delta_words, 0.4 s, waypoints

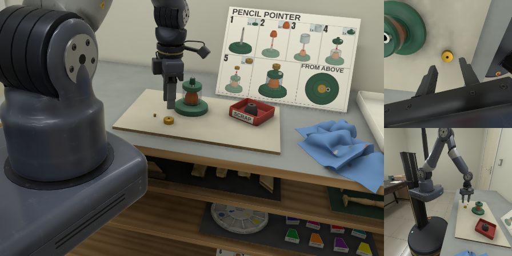R -41 374 844, 0 100 -1, 24 -1 -97, 44. Base. Camera 451, 3 47 88, 100 -5 0

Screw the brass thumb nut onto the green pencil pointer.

R down 52 ccw 2 B500500500
